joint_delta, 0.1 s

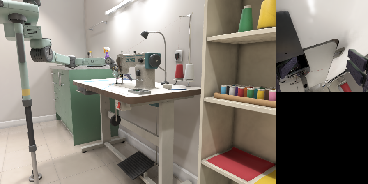R joints -52 82 90 96 86 51 -124, 843 -99 761, 35 -55 -76, 91 2 41, 110. Torso joints 581. Base. Camera 90 -1484 923, 53 84 -15, 85 -53 -1

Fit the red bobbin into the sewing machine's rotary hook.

R496499499503499498498499
